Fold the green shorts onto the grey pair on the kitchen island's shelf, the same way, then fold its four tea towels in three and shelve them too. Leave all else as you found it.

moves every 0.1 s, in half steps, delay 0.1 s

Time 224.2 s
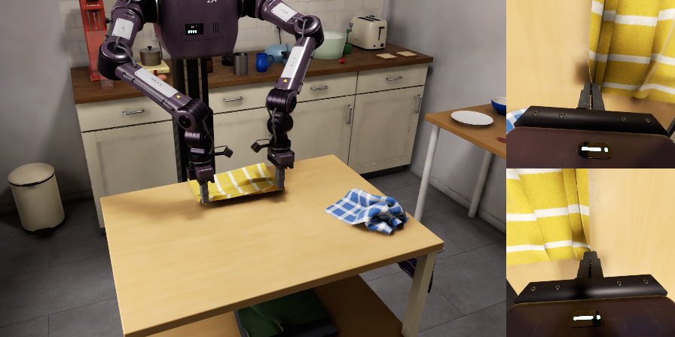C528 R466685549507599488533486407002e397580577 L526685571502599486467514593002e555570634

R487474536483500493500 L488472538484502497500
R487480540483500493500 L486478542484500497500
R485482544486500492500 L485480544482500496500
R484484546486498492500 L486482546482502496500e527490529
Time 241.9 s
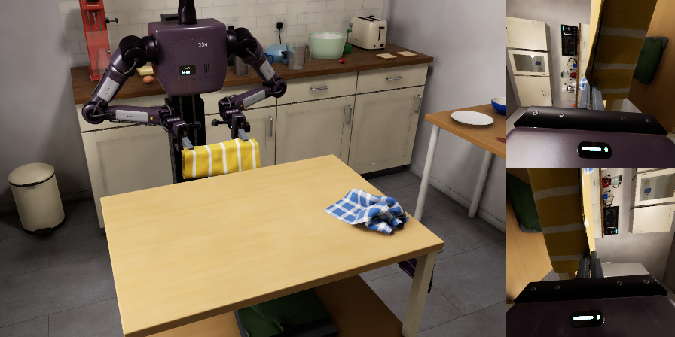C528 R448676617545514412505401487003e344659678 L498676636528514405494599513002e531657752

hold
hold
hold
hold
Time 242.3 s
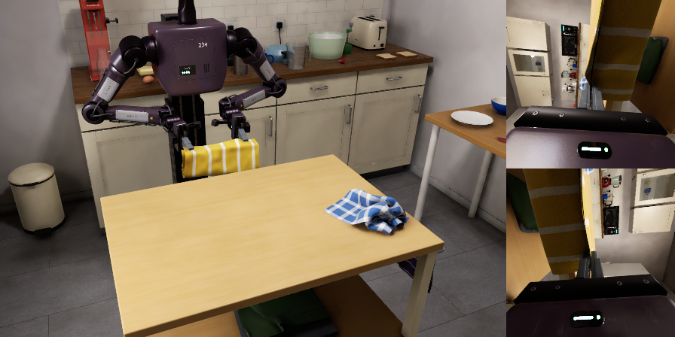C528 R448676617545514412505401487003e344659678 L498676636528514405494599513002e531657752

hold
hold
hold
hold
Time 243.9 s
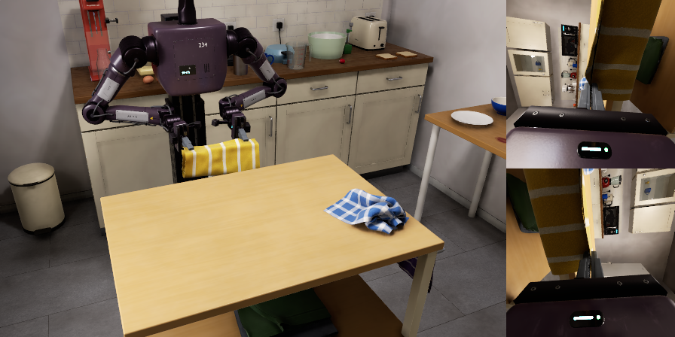C528 R451676618545514412504401487003e347659679 L501676637528514405495599514002e534657753

L508500506 B500543500
B500551500
B500554500
B500552500
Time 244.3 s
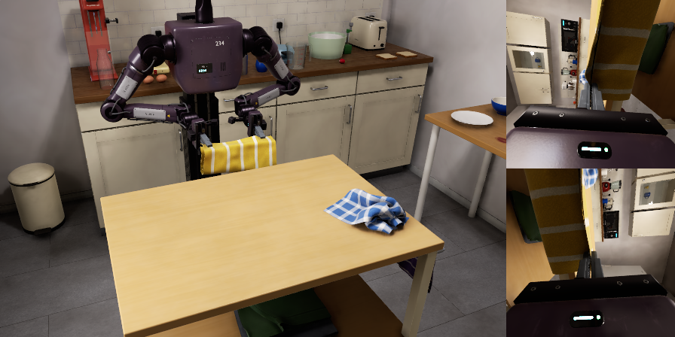C528 R471676626545514412505401487003e367659687 L521676645528514405494599513002e554656761

B500544500
B500533500
B500520500
hold
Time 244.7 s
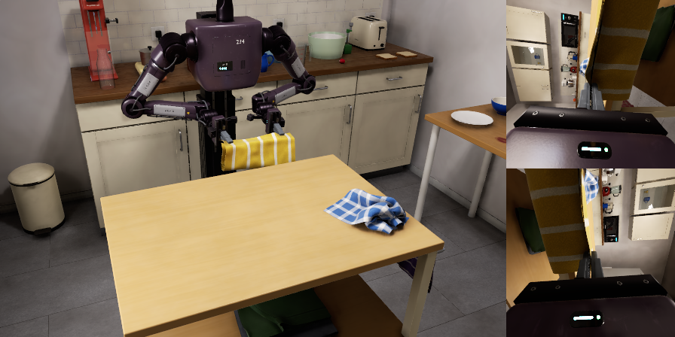C528 R485676632544514411505401487003e381659693 L535676651528514405494599513002e568657766

hold
hold
hold
hold
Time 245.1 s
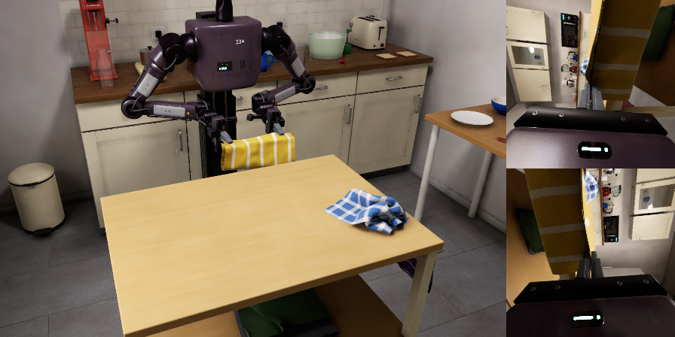C528 R484676631545514412505401487003e380659693 L534676650528514405494599513002e568657766

hold
hold
hold
hold
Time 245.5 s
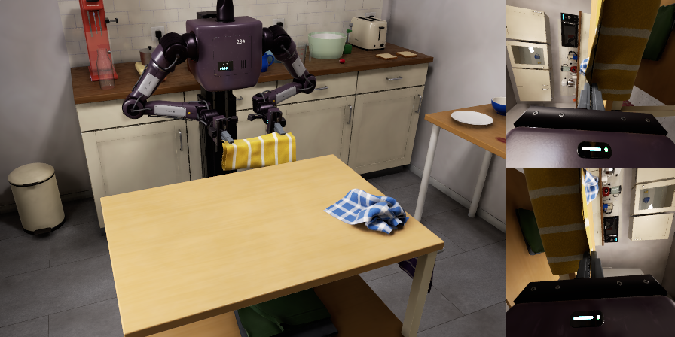C528 R485676631545514412505401487003e381659693 L535676651528514405494599513002e568657767

hold
R499502502 L499502502
R499508502e500510500 L499508502e500510500
R499516502e500520500 L499516502e500520500
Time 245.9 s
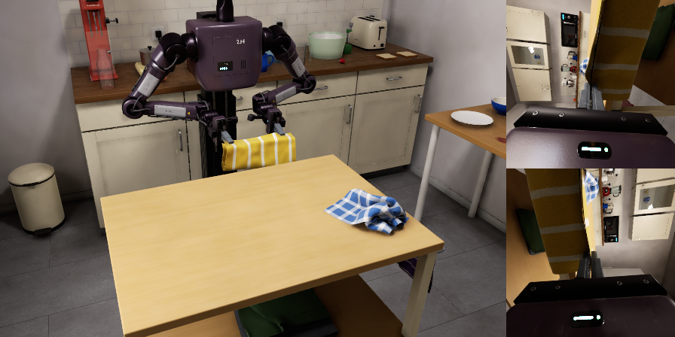C528 R485677631545514412505401487003e381660693 L535677651528514405494599513002e568657767

R499524502e500528500 L499524502e500526500
R499532502e500534500 L499532502e500532500
R499538502e500540500 L499538502e500538500
R499544502e500542500 L499544502e500542500
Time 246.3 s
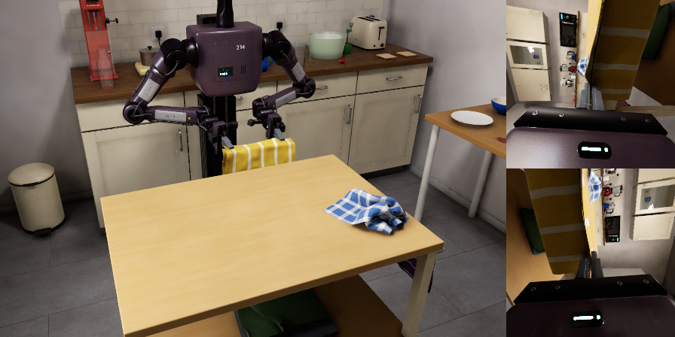C528 R485684631545514412505401487003e381667693 L535684651528514405494599513002e568665767

R499552502e502542501 L499552502e498542499
R499546502e502540501 L499546502e500540500
R500536500e500540500 L500538500e500540500
R499538502e500540500 L499538502e500540500
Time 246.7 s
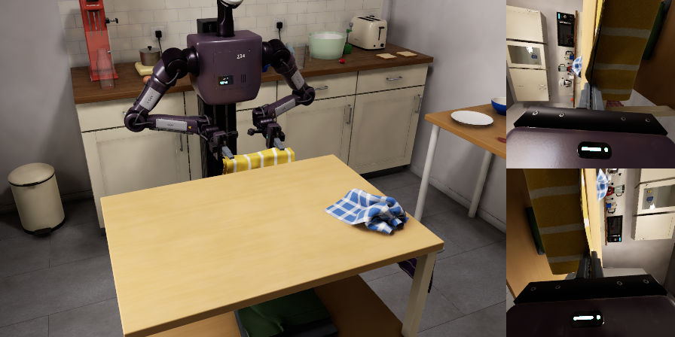C528 R485695631545514412505401487003e381676693 L535695650528514405494599513002e568674767

R499538502e500540500 L499538502e500540500
R499538502e500540500 L499538502e500540500
R499540502e500540500 L499540502e500540500
R499540502e500540500 L499540502e500540500
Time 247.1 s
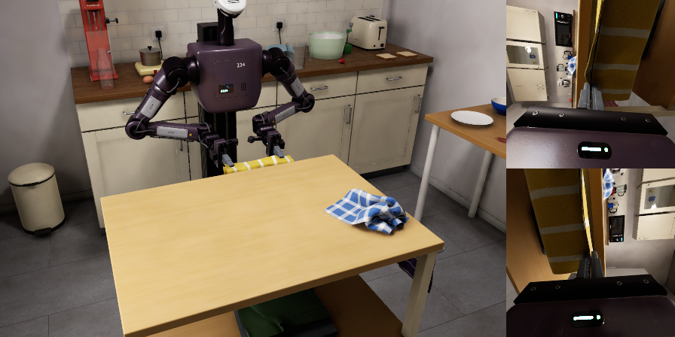C528 R485703631545514412505401487003e381685693 L535703651528514405494599513002e568683766

R499540502e500540500 L499540502e500540500
R499538502e500540500 L499538502e500540500
R499536502e500540500 L499536502e500540500
R500540500e500540500 L499538502e500540500
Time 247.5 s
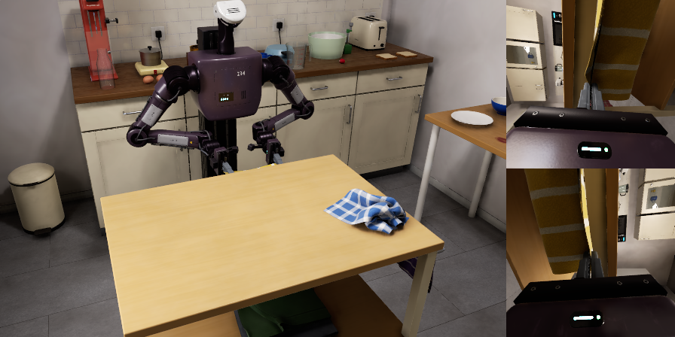C528 R485713631545514412505401487003e381694693 L535713651528514405494599513002e568692767

R500540500e500540500 L500540500e500540500
R499536502e500540500 L500538500e500540500
R499540502e500540500 L499540502e500540500
R499540502e500540500 L499538502e500540500
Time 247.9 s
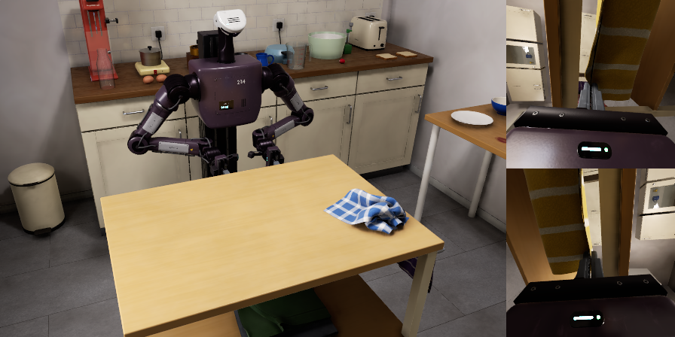C528 R485723631545514412505401487003e381703693 L535723651528514405494599513002e568701767

R499536502e500540500 L499536502e500540500
R499538502e500540500 L499538502e500540500
R499540502e500540500 L499540502e500540500
R499540502e500540500 L499540502e500540500
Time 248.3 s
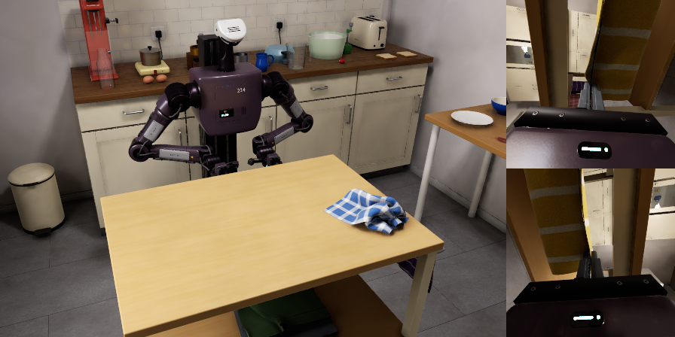C528 R485731631545514412505401487003e381712693 L535731651528514405494599513002e568710767

R500538500e500540500 L500538500e500540500
R500538500e500540500 L500538500e500540500
R499538502e500540500 L499538502e500540500
R499538502e500540500 L499538502e500540500
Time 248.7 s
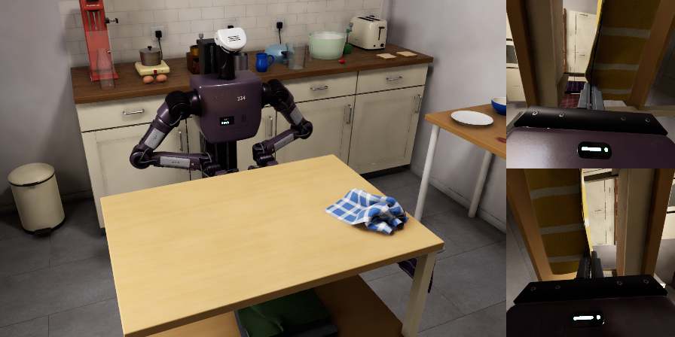C528 R485740631545514412505401487003e381721693 L535740651528514405494599513002e568719767

R499538502e500540500 L499538502e500540500
R499538502e500540500 L499538502e500540500
R499538502e500540500 L499538502e500540500
R500536500e500540500 L500536500e500540500
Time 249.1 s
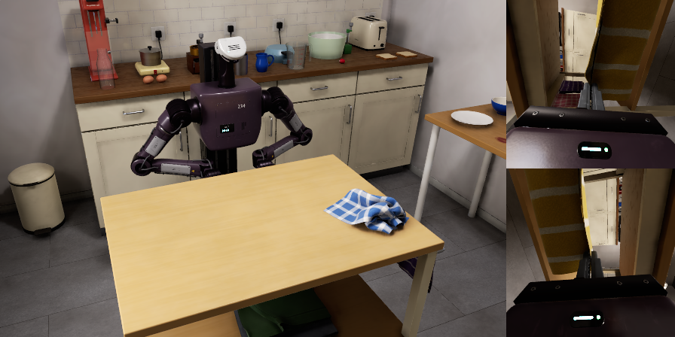C528 R485749631545514412505401487003e381730693 L535749651528514405494599513002e568728767

R500528500e498538499 L500528500e502538501
R499520502e498530499 L499520502e502530501
R499514502e500518500 L499514502e500518500
Re500506500 Le500506500
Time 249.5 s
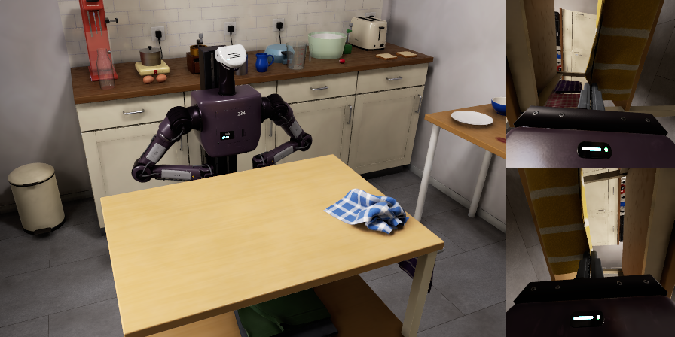C528 R485753631545514412505401487003e381736693 L535753651528514405494599513002e568734767

hold
hold
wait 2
R504502486502500501500 L506502487
R511504470 L510504472502500501500
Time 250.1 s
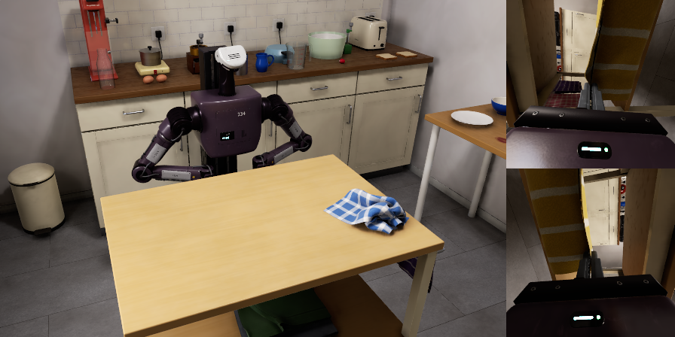C528 R485753631545514412505401487003e381737692 L535753650528514405494599513002e568734766

R518506453504500502500 L517506455504500502500
R523506442506500502500 L523506442506500502500
R525506437506500502500 L525506437506500502500
R523508436506500502500 L525508437506500501500
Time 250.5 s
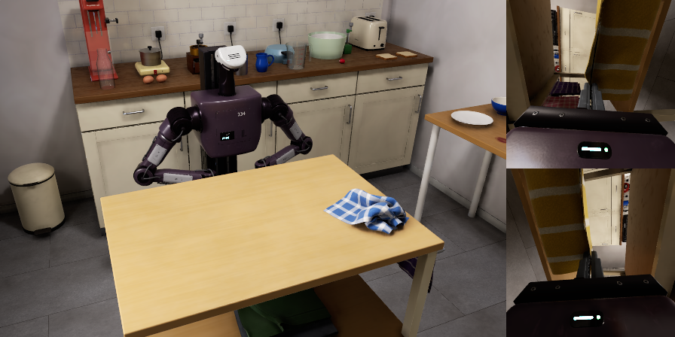C528 R489754620544517412506401484003e386740686 L539755639528517406493598516002e568738759

R523508438506500502500 L525508439506500501500
R525508439506500502500 L525506439506500502500
R525506439506500502500 L525506439506502502500
R523506436506500502500 L523508438506502502500
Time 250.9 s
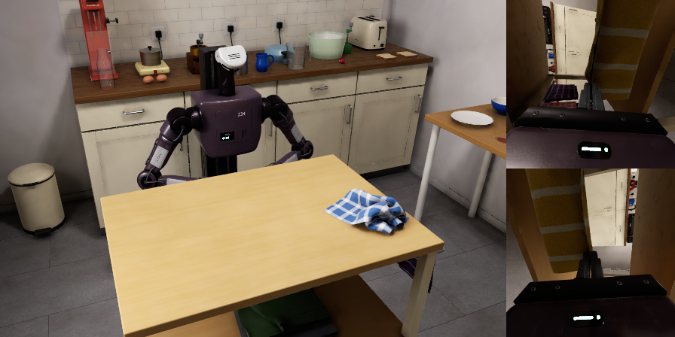C528 R496757603543522413508402480003e392742680 L545757623528522406492598521002e569740750

R523510436506498502500 L525510439506500502500
R525512439507498503500 L525510439507500503500
R524514441509500504500 L523512438509500504500e506502452
R524516441510500502500 L525514439509500504500e504502451
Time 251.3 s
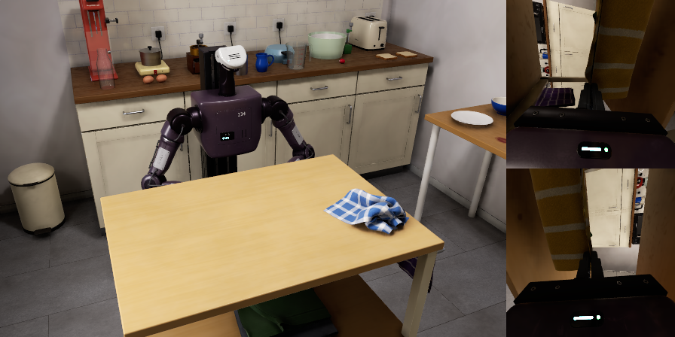C528 R500759591543526414510404475003e399743672 L550759610527527408490596525002e569741740

R523516438510500502500 L524516441509500504500e500502454
R522516440509500504500 L523518442509500504500
R521524446511500505500 L519526445509502504500
R517534455509500504500 L517534455509502504500
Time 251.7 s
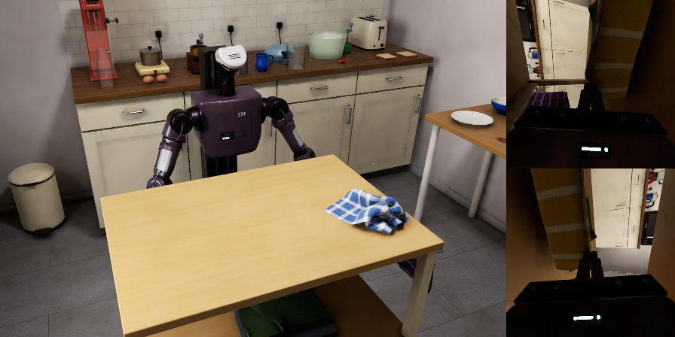C528 R506764576542535416513406467003e406744665 L556764595526535410487594532002e568742730

R505544489506498502500 L505544489
R492552523 L492552523
R483552543498500499500 L484550541498500499500
R479548548496500498500 L482546547496500498500
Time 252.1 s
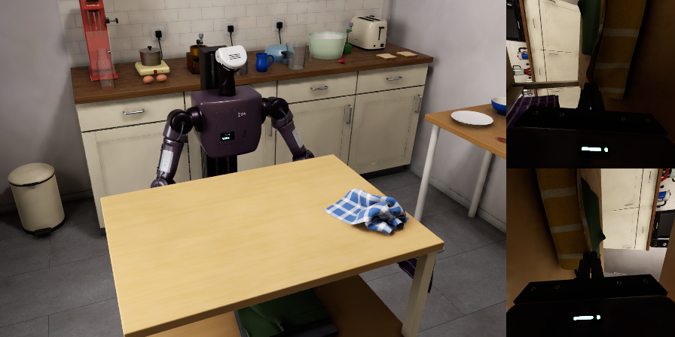C528 R506775578542537417514407466003e406745668 L556775597525537410486593534002e567743731

R480544550494500498500 L480544550495500496500
R480542550494502498500 L479544552495500496500
R480542550493502497500 L480542550493498497500
R481540548491500496500 L481540548491498496500
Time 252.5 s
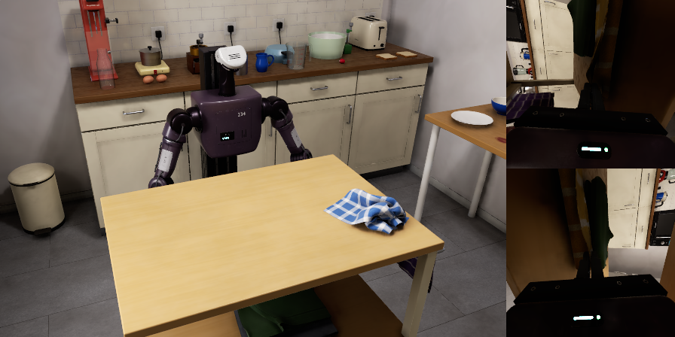C528 R501785589543532415512405470003e403746675 L551785608527532409488595530002e564744738

R485530539492500499500 L482530540493500497500
R490522528494500499500 L490522528494500498500
R495512515 L494512515
hold
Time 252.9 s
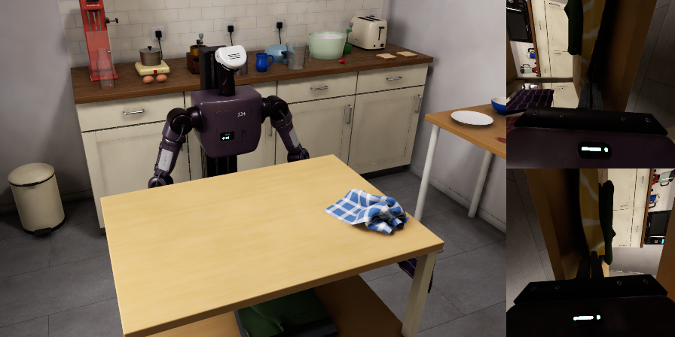C528 R499791595543528414511404474003e402747679 L549790615527528408490596526002e562745742

hold
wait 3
R498498499
hold
hold
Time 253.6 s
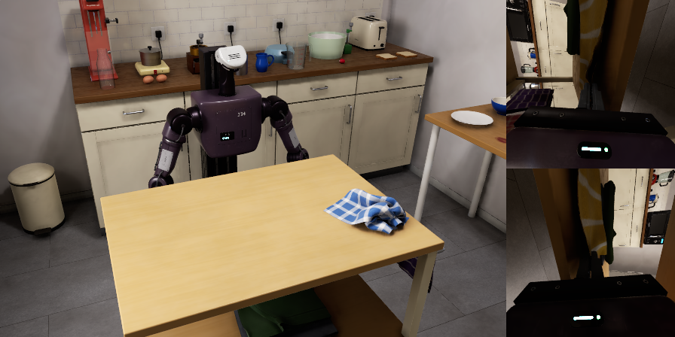C528 R499791595543528414511404474003e402746679 L549790615527528408490596526002e562745742

R500498500
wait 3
R499492502501500498510 L499494502499500502510
R500488504499500497523 L501488503499500502524
R498486504 L501486503
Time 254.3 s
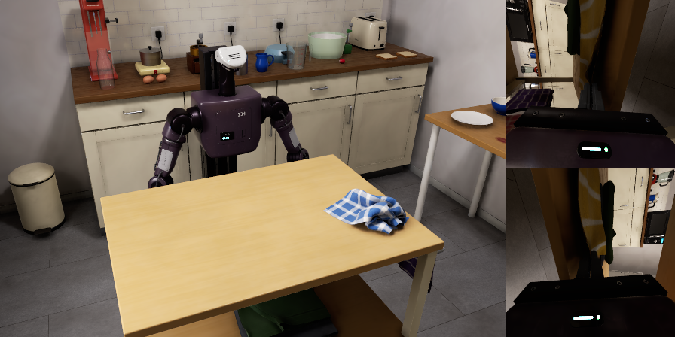C528 R499789595543528414510404474003e402746679 L549790615527528408489596526002e562745742

R499486502 L499486502
R499490502 L499490502
R498494504 L498494504
R498496504
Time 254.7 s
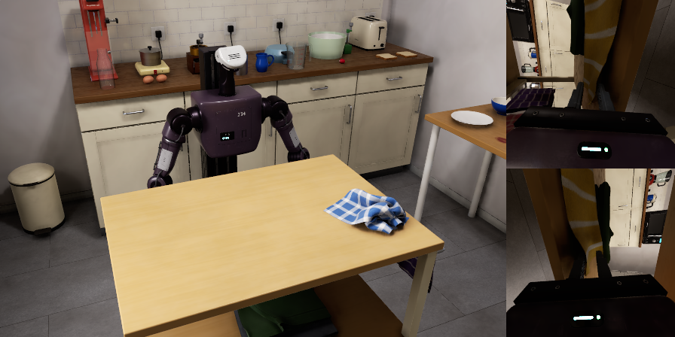C528 R499787595543527414509404474026e401746679 L549787615527528408489596526026e563745743

R498498506 L498498506
R495498511 L495498511
R493498517e489496500 L493498517
R491498526 L491498526
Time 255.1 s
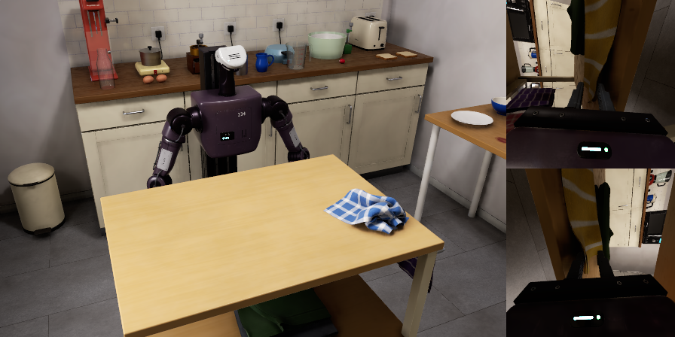C528 R498787597543527414509404475026e400746679 L548787617527528408489596526026e563744744

R487498536 L487496536
R480494550 L480494550
R476488559502500501500 L476488559
R475474561506500502500 L475476561504502502500
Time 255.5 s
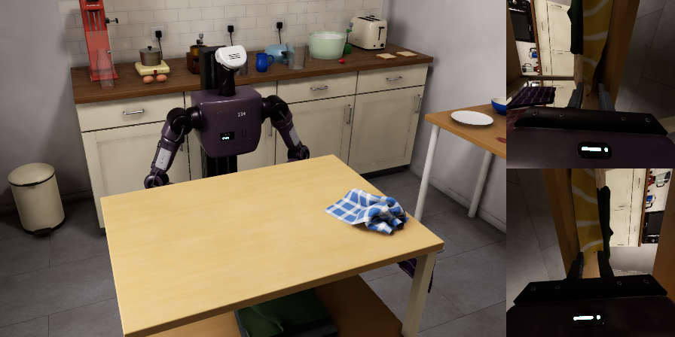C528 R494786608543528414510404474026e394744684 L544786628527528408489596526026e563743751

R477462558509500504500 L477462558509500504500
R480448550511500505500 L480448550511500505500
R485440539511500505503 L484438541512500503503
R489432530511500505500 L487432529514500504500
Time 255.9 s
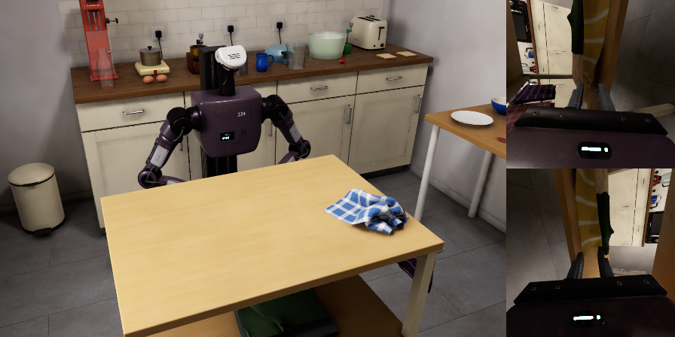C528 R489775619542536417513407466026e387740688 L539775639525536410487593534026e567738760

R492428523514500504504 L491428520513500506504e513490506
R492426518514500504500 L492426518513500506500e508496501
R493432517511500505500 L495432517511500505500e498500499
R496458509507500503500 L496458509
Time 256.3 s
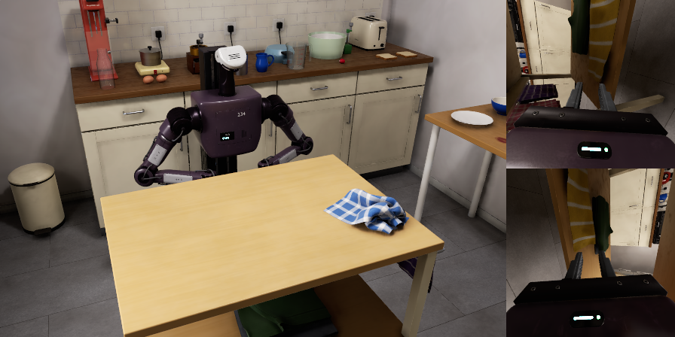C528 R488761623541545421516411458030e385740689 L538761643524545414483589542030e569737761

R499486502 L499486502
R500498500 L500498500
L500498500500500500500
hold
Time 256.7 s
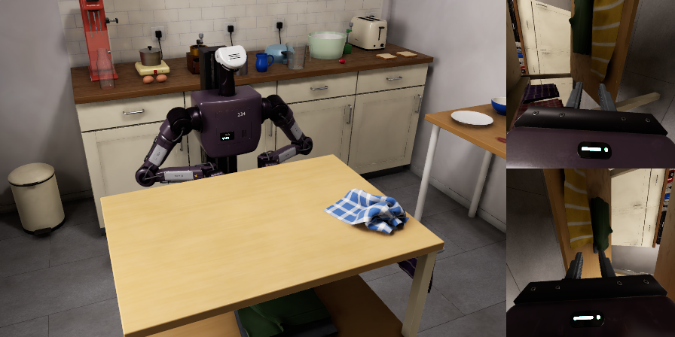C528 R487758624541547422517412456030e386740690 L537758644523546415482588543030e568737761

hold
hold
R500498500 L499498502
R500492500e500494496 L499492502e498496499
R499486502e500486496 L499486502e498488499
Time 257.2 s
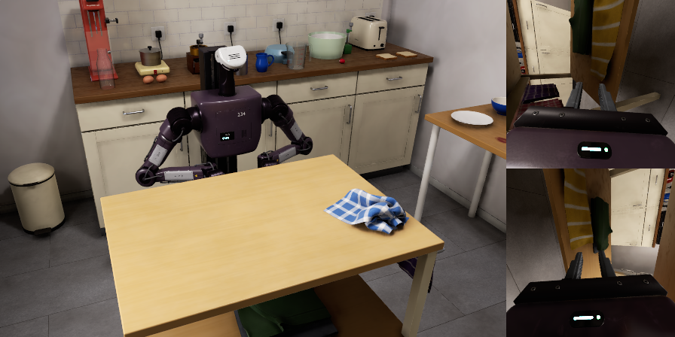C528 R487757624541547422517412456030e386740689 L537757644523547415482588543030e568736761

R499480502e501478498 L500478500e498480499
R499472502e500472500 L500472500e499472497
R499466502e500464500 L499466502e499466497
R499460502e500462500 L499460502e498462499
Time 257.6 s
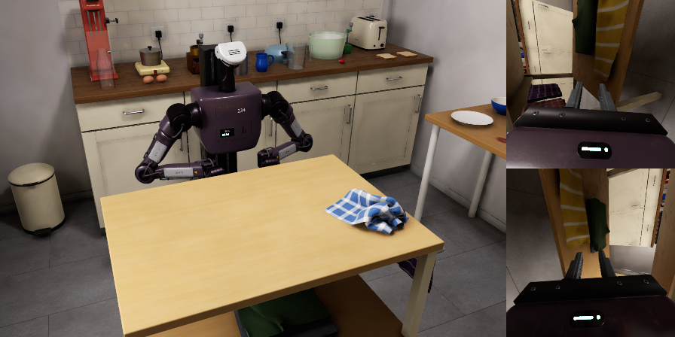C528 R487751624541547422517412456030e386734689 L537751644524547415482588543030e568731761

R499454502e502462501 L499454502e498462499
R500452500e504464502 L499452502e497464497
R500454500e504464502 L499454502e497464497
R499458502e503462499 L500460500e499462497
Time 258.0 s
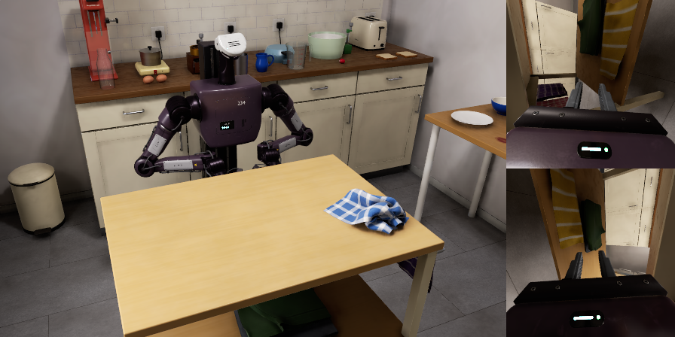C528 R487740624541547422517412456030e386725690 L537740644523547415482588543030e568722761

R499462502e501460498 L500462500e499462497
R500462500e500460500 L499462502e498462499
R500458500e500460500 L499460502e498462499
R499460502e500460500 L499462502e501462498
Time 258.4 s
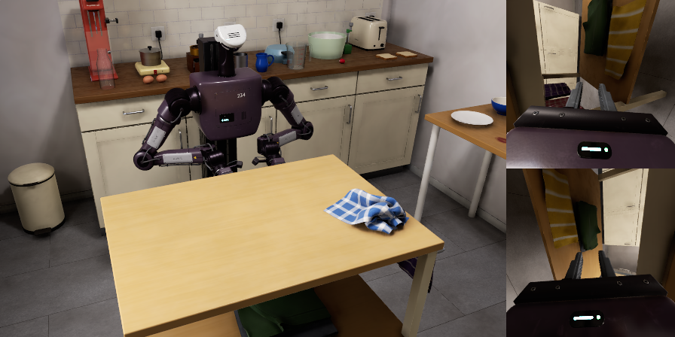C528 R487733624541547422517412456030e386717689 L537733644523547415482588543030e568714761

R499460502e500462500 L499460502e499462497
R499462502e500462500 L500460500e498462499
R499462502e500460500 L500462500e498462499
R499462502e500460500 L499462502e501460498
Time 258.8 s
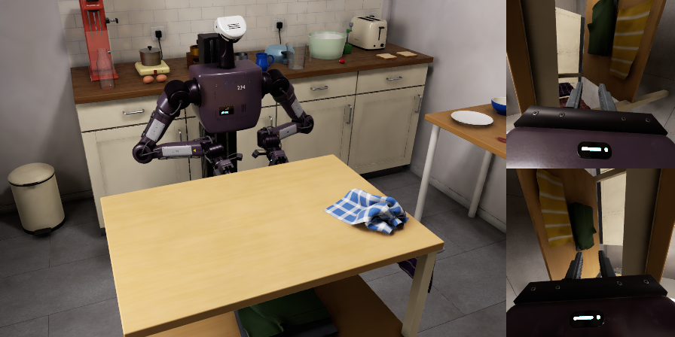C528 R487724624541547422517412456030e386708689 L537724644524547415482588543030e568705761

R499458502e501460498 L499458502e501460498
R500458500e501460498 L499458502e498462499
R500460500e500462500 L499460502e498462499
R499460502e502462501 L499460502e501462498
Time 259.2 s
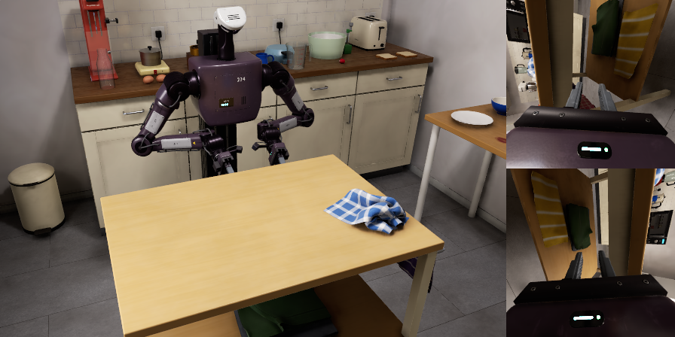C528 R487714624541547422517412456030e386700689 L537714644523547415482588543030e568696761

R499460502e500462500 L499460502e501462498
R499460502e500462500 L499462502e498462499
R499462502e500462500 L500462500e498462499
R499462502e500462500 L500460500e499462497
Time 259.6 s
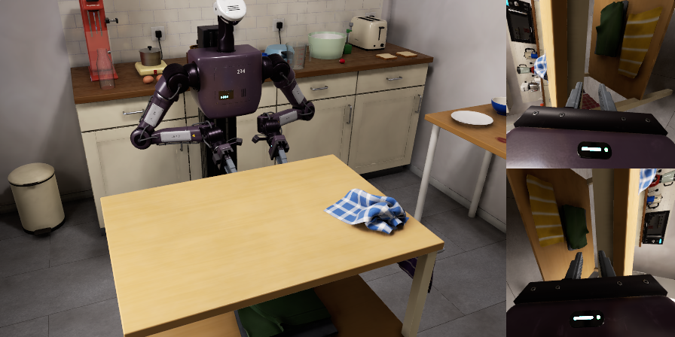C528 R487707624541547422517412456030e386691689 L537707644523547415482588543030e568688761

R499462502e500462500 L499460502e501462498
R499460502e500462500 L499462502e500462500
R499460502e501462498 L499462502e498462499
R500462500e501462498 L499462502e498462499
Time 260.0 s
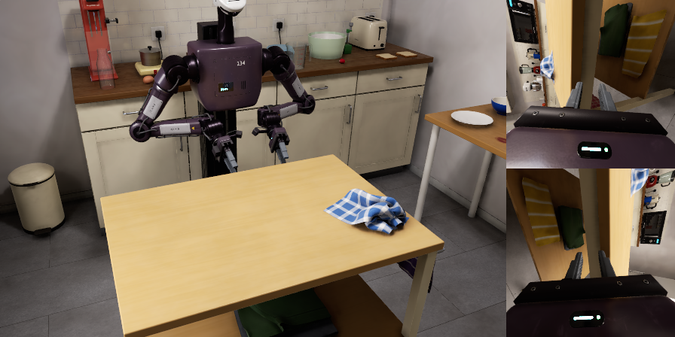C528 R487698624541547422517412456030e386683689 L537698644523547415482588543030e568679761

R500464500e500460500 L499462502e501462498
R499460502e500460500 L499460502e501462498
R499460502e500460500 L499462502e501460498
R499462502e500460500 L499462502e500460500
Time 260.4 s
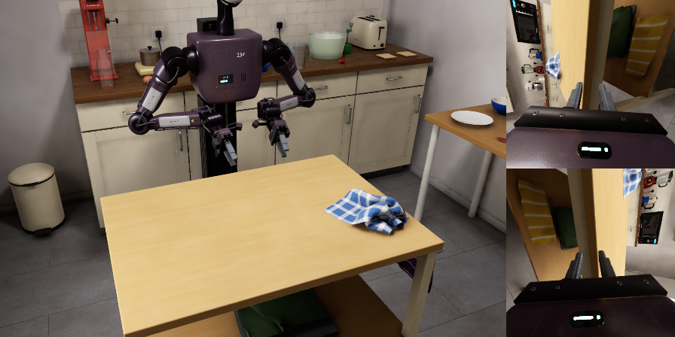C528 R487690624541547422517412456030e386674689 L537690644523547415482588543030e568671761

R499458502e500460500 L499458502e498462499
R499458502e501460498 L499458502e498462499
R499460502e501460498 L499458502e499462497
R499460502e500462500 L500460500e499462497
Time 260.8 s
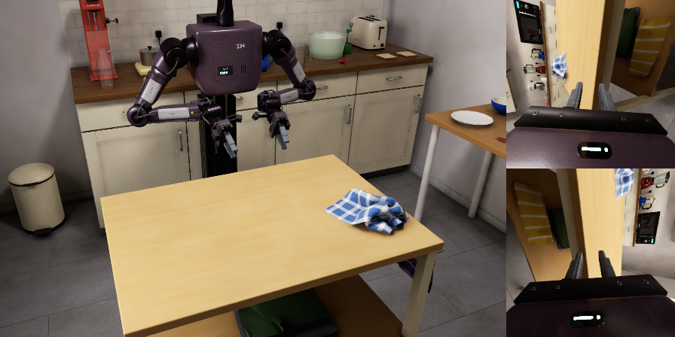C528 R487680624541547422517412456030e386665689 L537680644523547415482588543030e568662761

R499460502e500462500 L500460500e501462498
R499462502e500462500 L499462502e500462500
R499462502e500462500 L499462502e500462500
R499462502e500462500 L499462502e499462497
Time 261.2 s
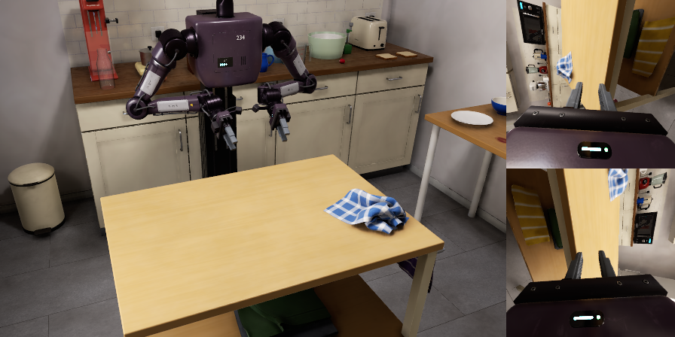C528 R487673624541547422517412456030e386657689 L537673644523547415482588543030e568654761

R499464502e498460499 L499464502e501462498
R499472502e498458499 L499472502e502460501
R499478502e498466499 L499478502e502468501
R499486502e498482499 L499484502e501482498
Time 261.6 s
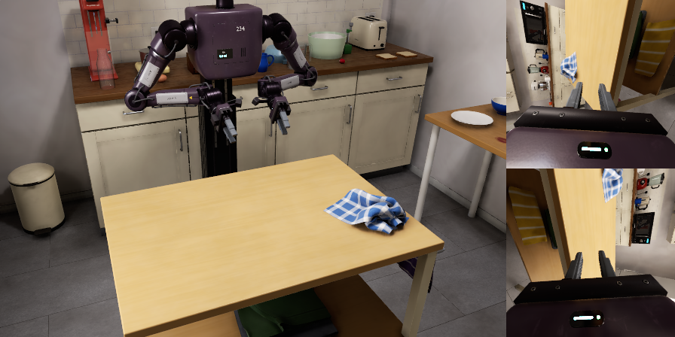C528 R487666624541547422517412456030e386648689 L537666644523547415482588543030e568645761

R499492502e501494498 Le501494498
L499496502
hold
hold
B501500500
